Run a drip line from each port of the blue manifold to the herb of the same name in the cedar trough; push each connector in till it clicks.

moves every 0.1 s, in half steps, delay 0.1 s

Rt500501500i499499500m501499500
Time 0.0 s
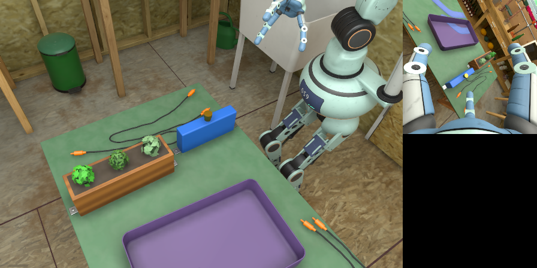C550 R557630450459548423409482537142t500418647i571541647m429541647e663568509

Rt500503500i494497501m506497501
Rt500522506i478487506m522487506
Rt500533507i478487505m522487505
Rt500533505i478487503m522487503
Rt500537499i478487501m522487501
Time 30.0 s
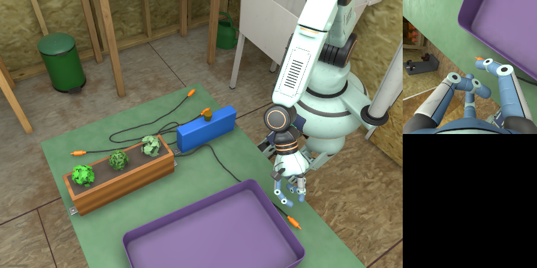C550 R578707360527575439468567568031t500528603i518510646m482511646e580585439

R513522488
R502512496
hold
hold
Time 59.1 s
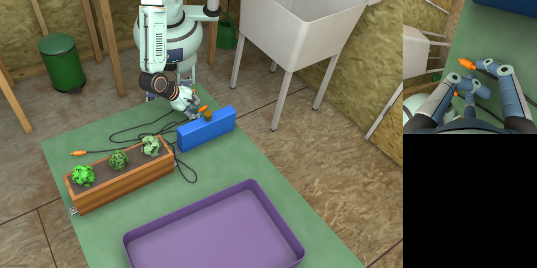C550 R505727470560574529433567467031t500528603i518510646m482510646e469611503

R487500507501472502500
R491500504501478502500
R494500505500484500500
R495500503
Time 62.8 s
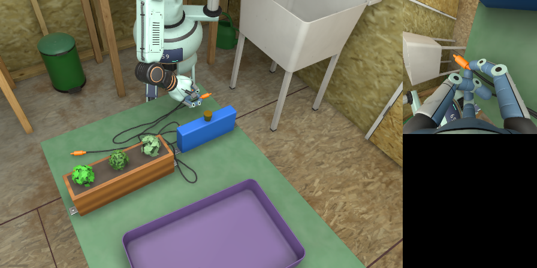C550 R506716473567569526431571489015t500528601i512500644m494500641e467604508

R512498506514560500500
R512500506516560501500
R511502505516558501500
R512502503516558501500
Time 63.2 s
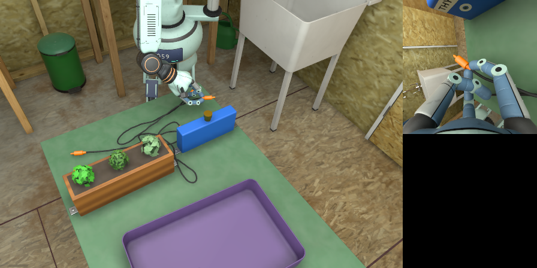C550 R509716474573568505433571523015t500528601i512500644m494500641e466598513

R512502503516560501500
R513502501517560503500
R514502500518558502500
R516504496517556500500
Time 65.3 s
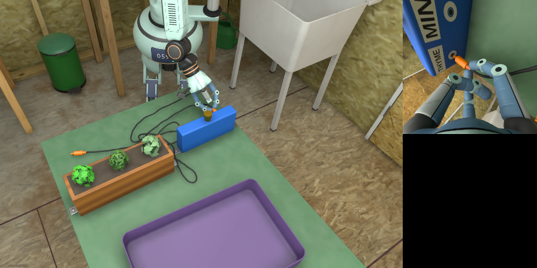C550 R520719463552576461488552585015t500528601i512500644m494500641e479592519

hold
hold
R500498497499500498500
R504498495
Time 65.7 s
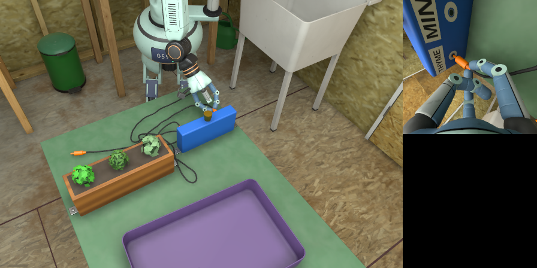C550 R520719463552576461488552584015t500528601i512500644m494500641e479592519

R506500491
R506498488
R507496485
R509496481
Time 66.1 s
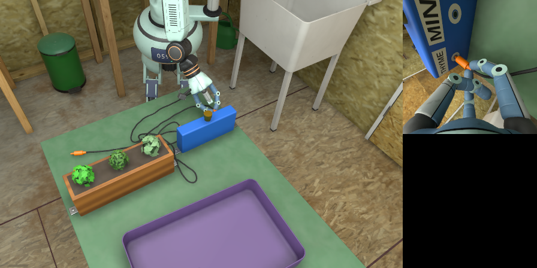C550 R521719461553575461488552584015t500528601i512501644m495501641e479592519

R509498479
R510496476t500500502
R511496475i483495492m514492490
R511496475t500499500
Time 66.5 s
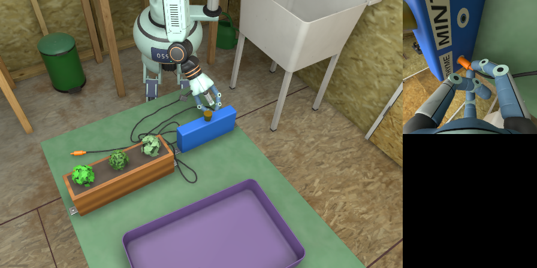C550 R522718459553575461488552584017t500528602i513505645m496506642e480592519

R512494472t500500499i483495492m514490490
hold
R508500477i483494491
R509502479
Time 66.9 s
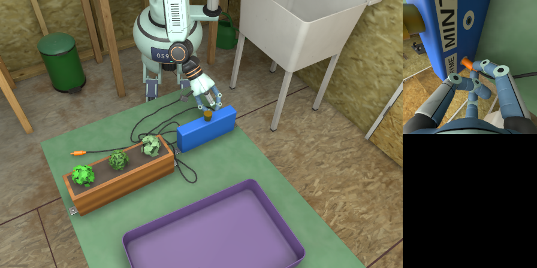C550 R522717457553576461488552585022t500528601i513507646m497512642e480592519

hold
R509504481
R507506490
R503510498
R501512504
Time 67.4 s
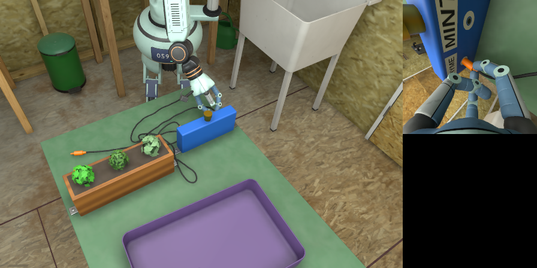C550 R522717457553576461488552585021t500528601i513507646m497512642e480592519

R499510508
R495508513
R492506516i484501493m514493491
Ri485503494m513497492
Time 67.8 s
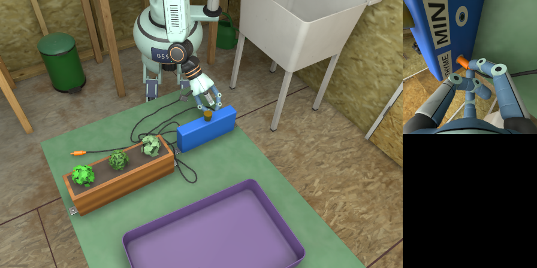C550 R522719459553575460488553584014t500528601i512498644m496502641e480592519

R496502508i487505496m515499492
Rt500500501m515500491
Ri488505496
Ri506504500m492504503
Ri509505499m489506501
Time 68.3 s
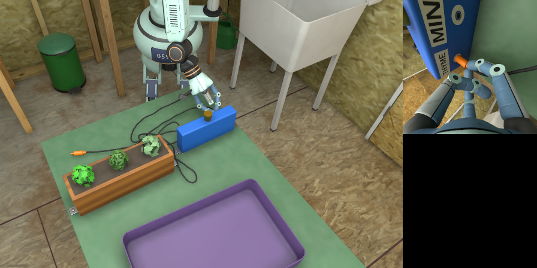C550 R521719460553575460489553584013t500528602i510497643m496500641e479592519

Rm490505500
Rt500500499i510508501m488507502
Ri505508504m491507504
Ri501507504m495505504
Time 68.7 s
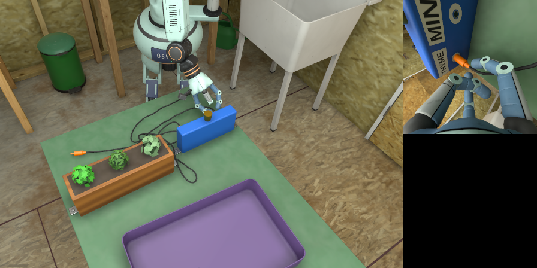C550 R521719461553575460488553584024t500528602i518501642m487505642e479592519

Ri498504503m499502503
Ri497502501m501500501
Rt500500501
Rm501500500
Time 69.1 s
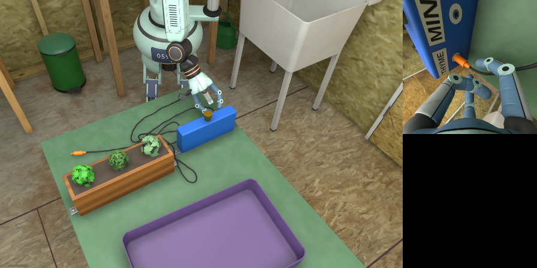C550 R521719461553575460488553584032t500528601i520510646m481510646e479592519

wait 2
R491492511
R481482526500498500500
R468474541494482499500
R461474548488464501500
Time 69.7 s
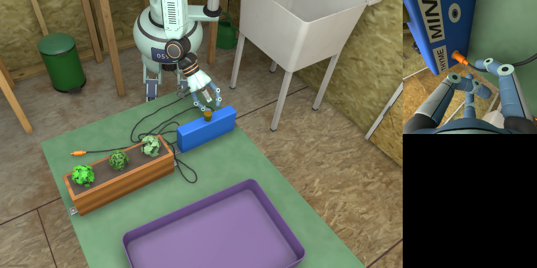C550 R519718463553575460488553584032t500528602i519510646m481510646e478590521

R461480545486454500500i499501500
R467486536486448500500
R472492530486446500500
R473494527484446499500
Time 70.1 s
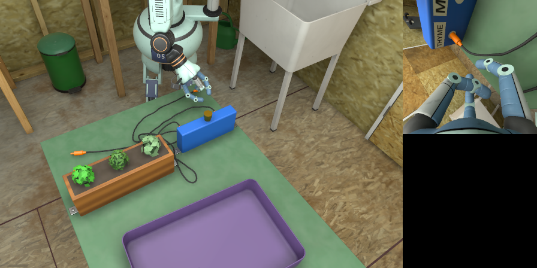C550 R511713473564572472463561570032t500528602i519511646m481510646e471587524

R473496524484444499500
R475496523486444500500
R476496522486444500500
R476496522484444499500
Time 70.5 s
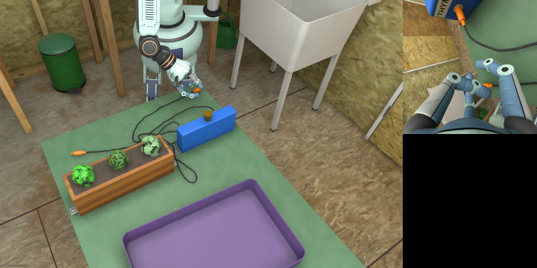C550 R506711480571570492439567542032t500528602i519511646m481510646e465589522

R475498520484444499500
R478498521486444500500
R480500520487444502500
R480502520487446499500
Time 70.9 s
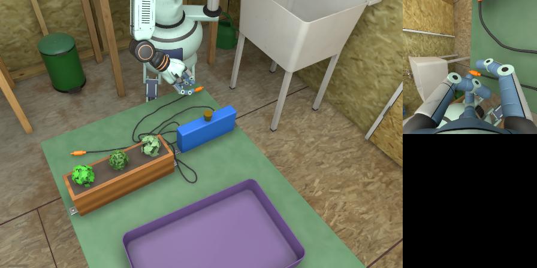C550 R500711485570570514429570504032t500528602i518511646m481510646e463591519

R482506520487446499500
R486514522488446501500
R492524523490452500500
R498532521493464500500
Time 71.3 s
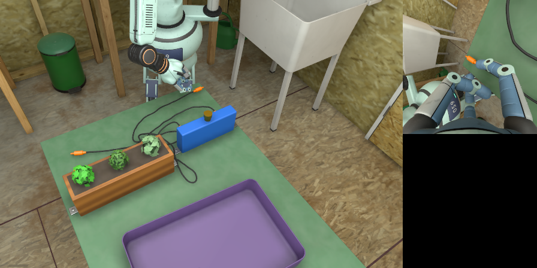C550 R496712490560573534434568469032t500528602i518511646m481510646e464594516

R503532515496480501500
R507524507
R504514502
hold
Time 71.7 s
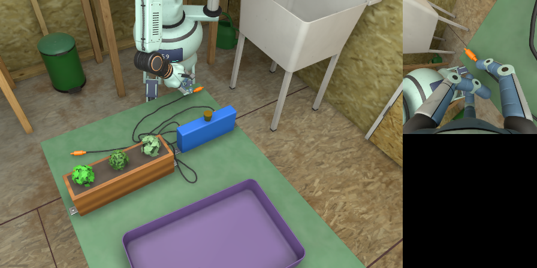C550 R496719494553574541441567455032t500528602i518511646m481510646e466598513

R500500500
hold
hold
R505508504
R512516506
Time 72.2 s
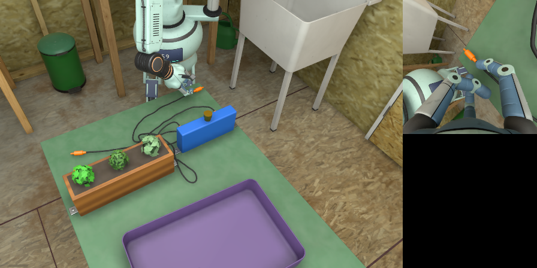C550 R497719494553574541441567455032t500528602i518511646m481510646e466598512

R516522508500502500500
R516526508500504500500
R517526510
R514526509497502500500
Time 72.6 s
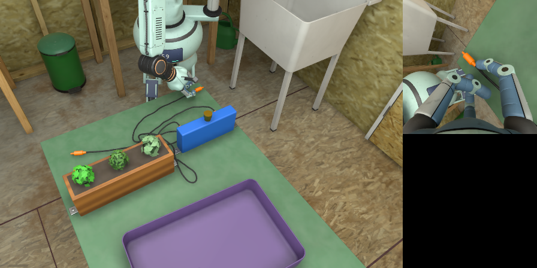C550 R499723495554574540440567456032t500528602i518511646m481510646e468600510

R509520506
R505512504
Ri500500501
R501504502i500502502m500503501
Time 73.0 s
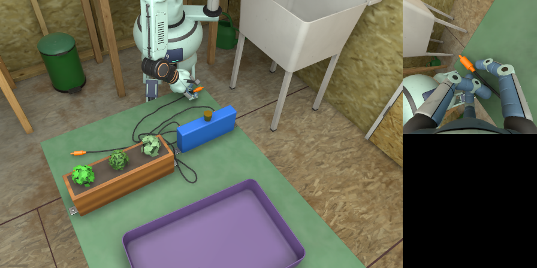C550 R502728497554575539440567456030t500528602i518509646m482509646e469602509

Ri501503503m500504502
Ri502505503m500506502
Ri490498501m510499501
Ri480491489m520491489
Ri482492489m518492489
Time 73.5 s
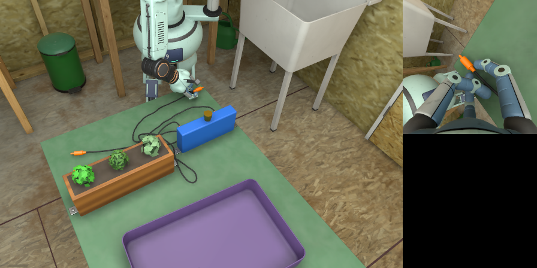C550 R502728497554575539440567456024t500528602i513507647m486508647e469602509

Ri487493490m513493490
Ri489499494m511499494
Ri489501495
Rt500500499
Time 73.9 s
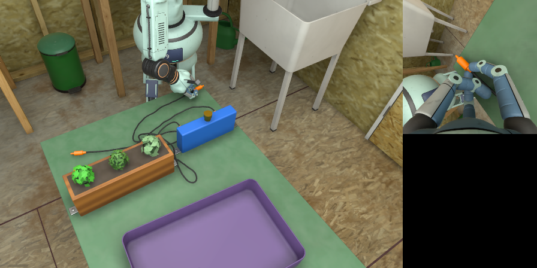C550 R502728497554575539440567456016t500528602i509501643m491502642e469603509

hold
Ri489500495
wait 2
R500482500
R497464495500504500500
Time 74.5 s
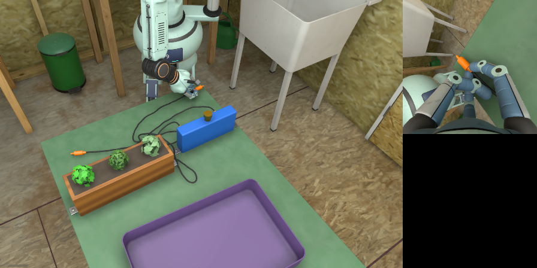C550 R502728497554575539440567456016t500528601i509502643m491503642e469603509

R476454478501516502500
R451452456501532502500
R433464437501542502500
R427480432501546502500
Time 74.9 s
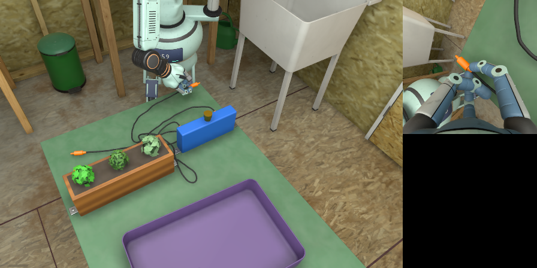C550 R497719492558575532434566464016t500528601i509502643m491503642e465596514

R426488428501548502500
R426494428500548500500
R426496428498546501500
R424498429500546503500
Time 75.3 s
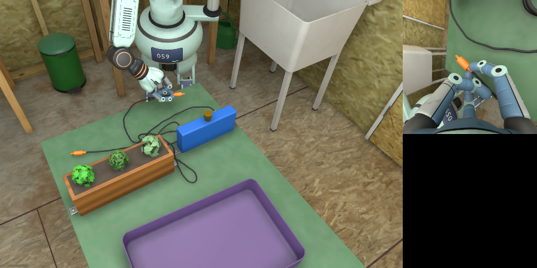C550 R478716474566575507425566493016t500528601i509502643m491503642e455597515

R424500429500548503500
R426502428498548501500
R428502426498546501500
R428502426500548503500
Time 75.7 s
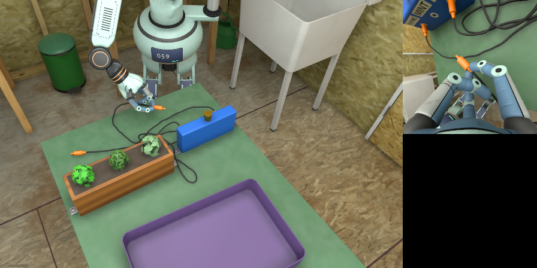C550 R462715457563576484427565520016t500528601i509502643m491503643e447599515

R429502425498548501500
R429502425498548501500
R432504423498548501500
R436506421498548501500
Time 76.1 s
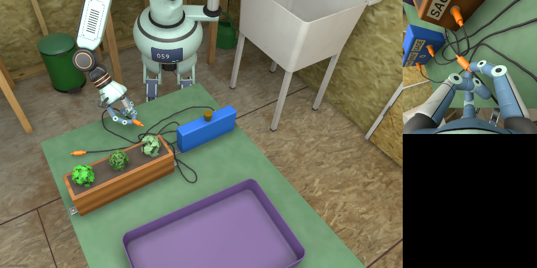C550 R445716440553576463438565544016t500528601i509502643m491503643e441603514

R441508417498548501500
R449508416498546501500
R466510421497538500500
R483514431497528500500
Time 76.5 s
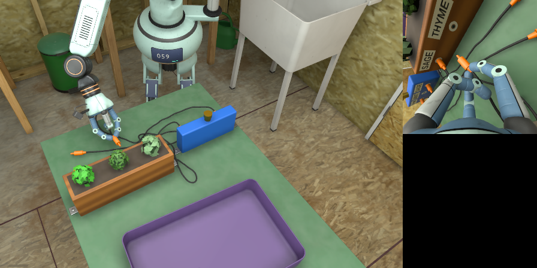C550 R432717422538575447457566562016t500528601i509502643m491503643e439609510

R499512451498516501500
R509508471
R511504487
hold
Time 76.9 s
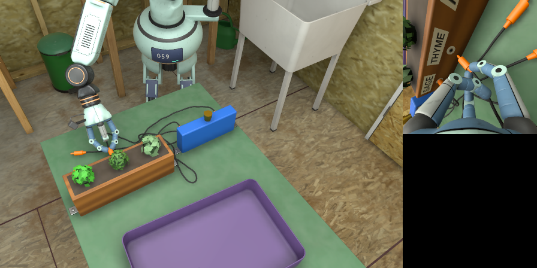C550 R432719413533575443464566566016t500528601i509502643m491503643e440614506

hold
hold
R501498494496500498500
R502498486492498496500
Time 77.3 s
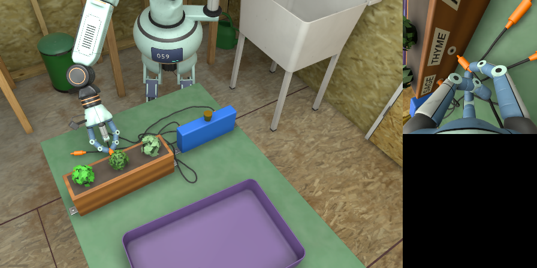C550 R432719412533575442464566565016t500528601i509502643m491503643e440614506

R504498485492496496500
R506500488495498496500
hold
R500500497
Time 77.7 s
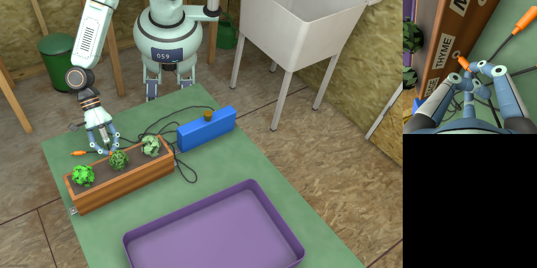C550 R433719409536571439465570562016t500528601i509502643m491503643e439616505

hold
R500500500
hold
R503500498
R504500495500498500500
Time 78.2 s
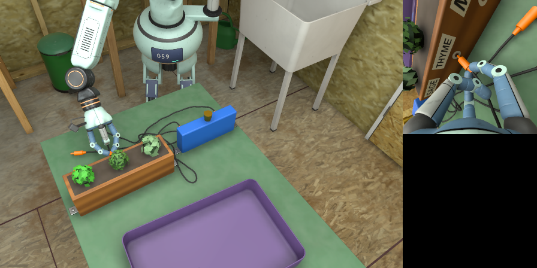C550 R433719409536571439465570562016t500528601i509502643m491503643e439616505

R505500494
R506498491
R507498490
R509496486
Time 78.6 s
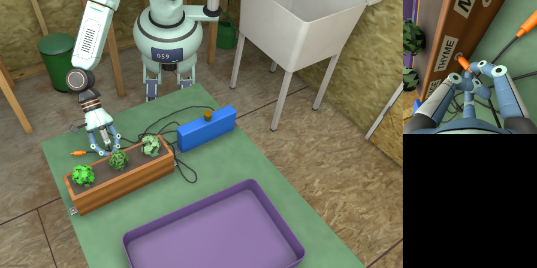C550 R434719408536571440464570561016t500528601i509503643m491504643e440617505

R512496482
R513496481
R515496480
R515494477
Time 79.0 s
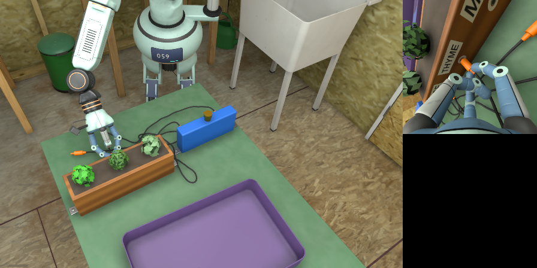C550 R435718406536571440464570562018t500528601i509506644m490507643e441618504

R516494474i489493494
R515496477m511492494
R516496478i489491494m512491494
Rt500500501m512490493
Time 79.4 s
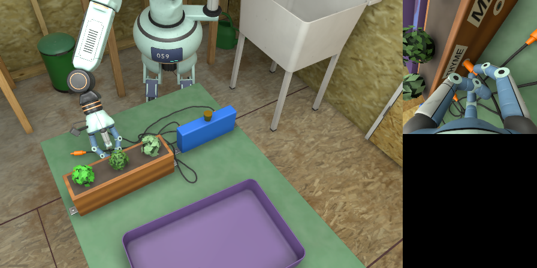C550 R436717404536572440464570562024t500528601i509512644m490512644e442619503

hold
hold
R510506490
R505510497
R501512504
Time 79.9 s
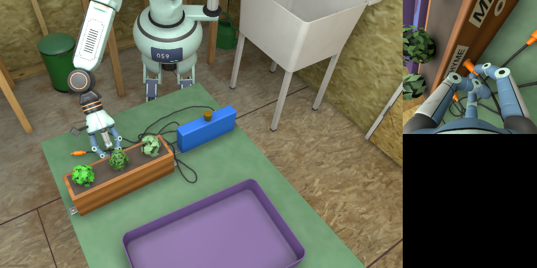C550 R436717404536572440464570562024t500528602i509512644m490513644e442618503

R499512508
R495510511i488494494
R493506515i488498495m511498495
Ri488501495m510501495
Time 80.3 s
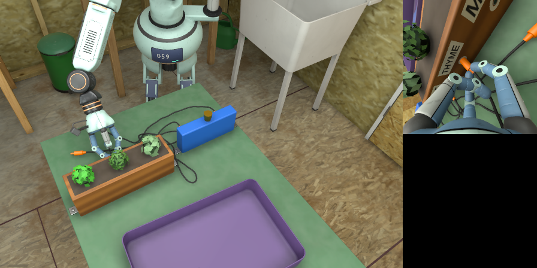C550 R436718405536571440464570561017t500528602i510503644m491504643e441618504

R496502508m509502496
hold
Ri490502496m508503497
Ri503503499m495503500
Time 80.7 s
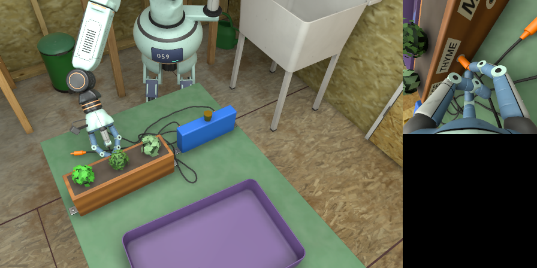C550 R435719407536571439464571561015t500528602i509502643m492503642e440618504

Rt500500499i509505499m491505499
Ri509505499m491505499
Ri509506499m489506500
Ri506505503m494505504
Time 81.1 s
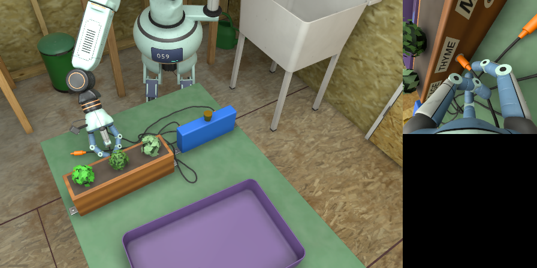C550 R435719407536571440464570561022t500528602i513505642m487506641e440618504

Ri502503504m498503505
Rt500500501m502501504
Ri498500502
Rm502499501
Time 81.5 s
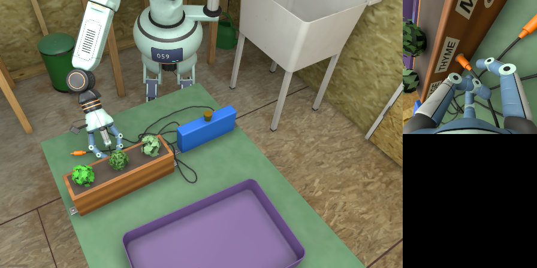C550 R435719407536571440464570561034t500528601i520510645m480511646e440618504

hold
hold
R494486509
R487472519499504498500
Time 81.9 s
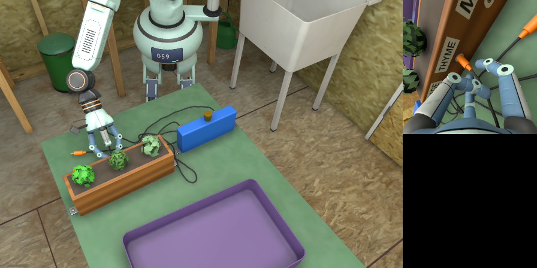C550 R435719407536571440464570561031t500528602i519510646m482510647e440618504

R476462525495520494500
R470460524493536487500
R475470513496548488500
R480482500499554491500
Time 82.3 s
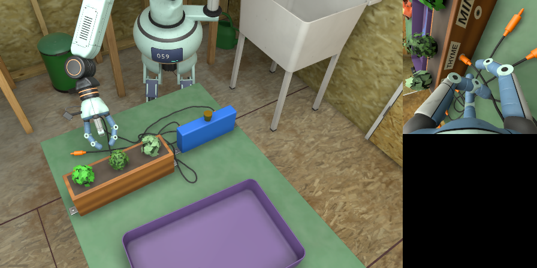C550 R429710412528567431481574564031t500528602i519510646m482510647e440609509

R486490491505556497500
R488494487511558502500
R496494484516554508500
R501494484520552515500
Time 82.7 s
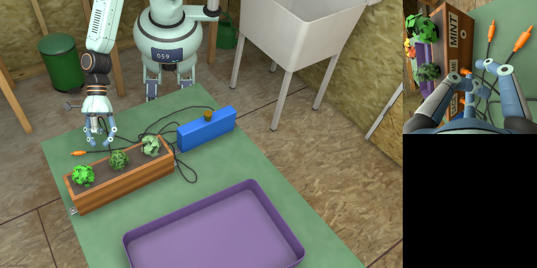C550 R425708410499570428510571569031t500528602i519510646m482510647e447603511

R501494484520550518500
R500494483518550519500
R494496482513554515500
R492504481511558509500
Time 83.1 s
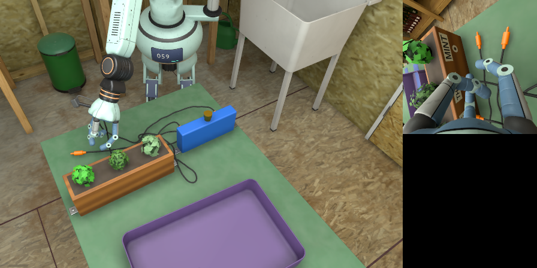C550 R424708408471577443527564572031t500528602i519510646m482510647e457604509

R484512484503556498500
R477522485496554491500
R471536484493544487500
R473546483493532487500
